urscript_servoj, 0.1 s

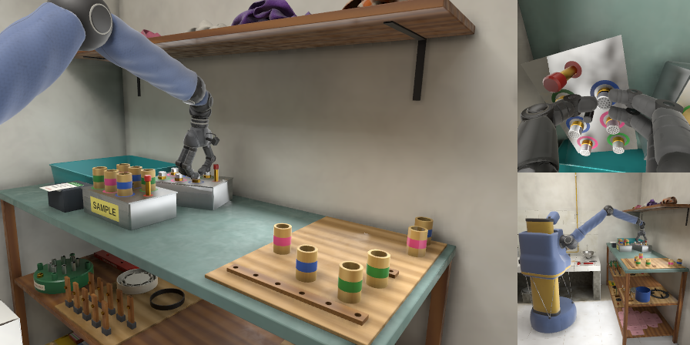R joints -32 143 -40 64 10 63 23, 694 -972 109, 16 1 -99, -39 92 -6, 16, tips 0 -21 159, 15 16 160, -15 19 160. Torso joints 390. Base. Camera -522 -526 372, 85 -49 -19, -50 -87 2
servoj([-0.5563, 2.4943, -0.6954, 1.1149, 0.1766, 1.0959, 0.4080])
rq_move(229)
set_thumb([0.000, -0.021, 0.159])
set_index([0.015, 0.016, 0.160])
set_middle([-0.015, 0.019, 0.160])
set_torso([0.390])
set_base([0.000, 0.000, 0.0000])

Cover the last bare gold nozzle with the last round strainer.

servoj([-0.5589, 2.4933, -0.6952, 1.1180, 0.1801, 1.0906, 0.4103])
rq_move(254)
set_thumb([0.000, -0.019, 0.158])
set_index([0.015, 0.015, 0.160])
set_middle([-0.015, 0.015, 0.158])
set_base([0.000, 0.000, -0.0001])
